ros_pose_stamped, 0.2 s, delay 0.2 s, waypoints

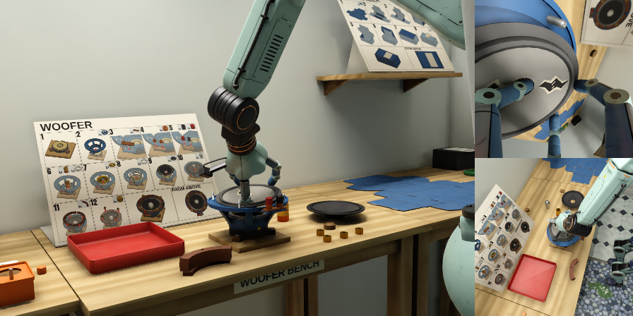R 508 103 102, 44 -50 -74, 49 -56 67, 68, tips 0 -42 146, 35 21 146, -37 23 146. Base. Camera -349 746 321, 81 -57 -14, -58 -82 -3
pose: {position: {x: 0.5077, y: 0.1029, z: 0.1024}, orientation: {x: 0.874, y: 0.327, z: 0.128, w: 0.335}}
gripper: {position: 0.0685}
thumb: {thumb_x: 0.0000, thumb_y: -0.0421, thumb_z: 0.1464}
index: {index_x: 0.0350, index_y: 0.0213, index_z: 0.1461}
middle: {middle_x: -0.0373, middle_y: 0.0228, middle_z: 0.1461}
base: {forward: 0.0000, left: 0.0000, turn_left: 0.000}

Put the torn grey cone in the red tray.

pose: {position: {x: 0.5074, y: 0.1031, z: 0.1077}, orientation: {x: 0.875, y: 0.328, z: 0.126, w: 0.334}}
gripper: {position: 0.0491}
thumb: {thumb_x: 0.0000, thumb_y: -0.0352, thumb_z: 0.1454}
index: {index_x: 0.0315, index_y: 0.0180, index_z: 0.1456}
middle: {middle_x: -0.0303, middle_y: 0.0165, middle_z: 0.1451}
base: {forward: 0.0001, left: 0.0005, turn_left: 0.000}
